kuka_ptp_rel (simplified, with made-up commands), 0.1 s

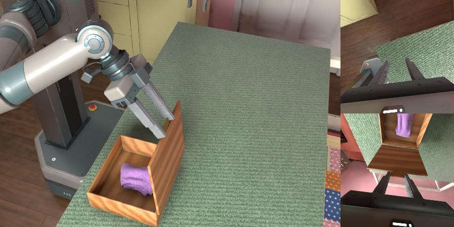R joints 101 72 -73 103 -98 85 -150, 649 -489 308, 58 1 -82, -2 100 0, 50. L joints 95 68 -83 124 98 -98 -39, 473 361 143, 0 0 -100, 99 -12 0, 60. Torso joints 612. Base. Camera 868 -1028 945, -25 65 -72, 94 35 0

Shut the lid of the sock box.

R: PTP_REL {A1 -0.50, A2 2.85, A3 0.49, A4 3.74, A5 1.07, A6 0.47, A7 0.91}
R: GRIP(39.7)
L: PTP_REL {A1 -0.02, A2 -0.01, A3 -0.01, A4 -0.05, A5 -0.02, A6 0.01, A7 -0.04}
